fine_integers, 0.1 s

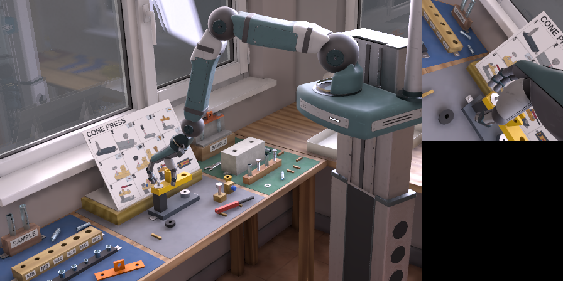R 448 -419 156, 2 1 -100, 63 -78 1, 57, tips 15 11 125, 24 82 126, 6 82 125. Base. Camera 1152 1265 1070, -43 -81 -39, -87 49 -5
44771,-41927,15625,-29565,-10493,-419,5658,1537,1057,12478,2361,8215,12586,599,8214,12550,0,0,0

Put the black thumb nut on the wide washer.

45064,-39148,11824,-29258,-11365,-129,5327,1530,1190,12481,2363,8154,12590,601,8013,12551,-2,0,0
